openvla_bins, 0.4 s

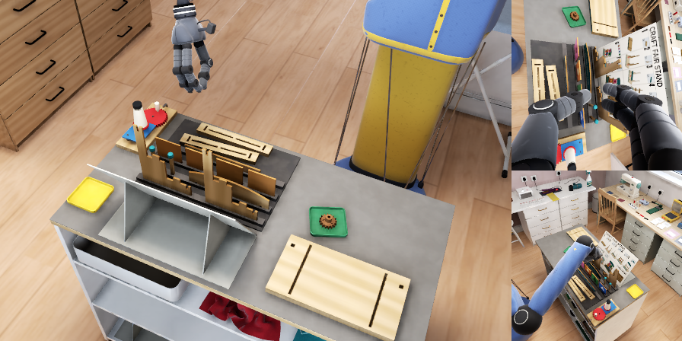R -161 -242 1423, 15 94 30, -50 33 -80, 19, tips 0 -21 176, 15 20 178, -15 20 178. Base. Camera 2095, 3 -67 -74

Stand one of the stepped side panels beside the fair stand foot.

141 130 103 124 119 128 31 128 128 128 128 128 128 128 128 128 128 128 128
